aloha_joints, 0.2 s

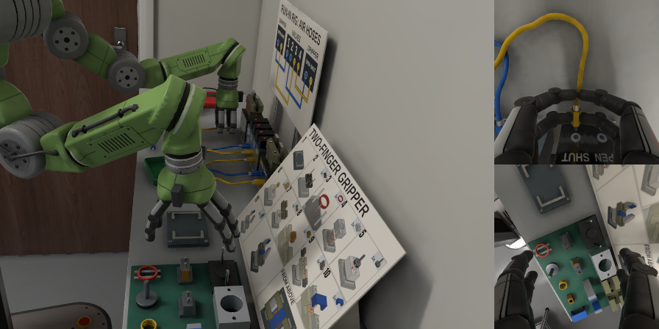R joints 39 -40 81 82 116 161 105, 357 -379 137, 15 4 -99, 85 -52 10, 126, tips 18 -74 147, 18 74 147, -18 74 147, -18 -74 147. L joints 4 30 12 63 132 132 28, 613 230 32, 1 0 -100, 17 99 0, 0, tips 18 8 130, 18 -6 130, -18 -12 129, -18 11 129. Torso joints 746. Base. Camera 185 -992 642, 34 80 -49, 94 -34 10
[0.061, 0.528, 0.216, 1.096, 2.297, 2.305, 0.493, 0.00, 0.018, 0.008, 0.130, 0.018, -0.006, 0.130, -0.018, -0.012, 0.129, -0.018, 0.011, 0.129, 0.677, -0.698, 1.414, 1.429, 2.028, 2.815, 1.824, 1.00, 0.018, -0.074, 0.147, 0.018, 0.074, 0.147, -0.018, 0.074, 0.147, -0.018, -0.074, 0.147, 0.746, 0.000, 0.000, 0.000]

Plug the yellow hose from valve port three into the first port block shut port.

[0.062, 0.528, 0.214, 1.097, 2.300, 2.301, 0.497, 0.00, 0.018, -0.010, 0.116, 0.018, 0.022, 0.107, -0.018, 0.015, 0.109, -0.018, -0.015, 0.109, 0.677, -0.698, 1.414, 1.429, 2.028, 2.815, 1.825, 1.00, 0.018, -0.074, 0.147, 0.018, 0.074, 0.147, -0.018, 0.074, 0.147, -0.018, -0.074, 0.147, 0.746, 0.000, 0.000, 0.000]
